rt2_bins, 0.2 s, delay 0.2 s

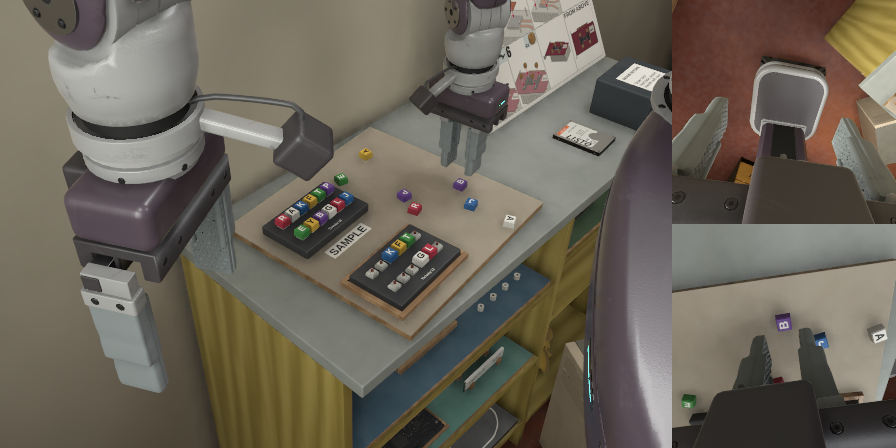R 303 -496 62, 0 0 -100, -94 34 0, 27. L 404 86 329, 0 0 -100, 0 -100 0, 94. Camera 203 377 686, 24 -72 -65, -96 -30 -2

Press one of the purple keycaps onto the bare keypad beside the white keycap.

0 128 128 117 128 128 128 182 128 128 128 128 128 128 0
